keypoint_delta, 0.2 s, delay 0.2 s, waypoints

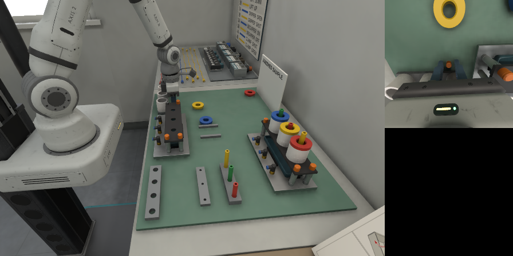R -95 457 783, 0 100 0, 14 0 -99, 28. Base. Camera 1302, -2 59 80, 100 3 0

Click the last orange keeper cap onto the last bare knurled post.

R500500500504500473496500527 B500500500
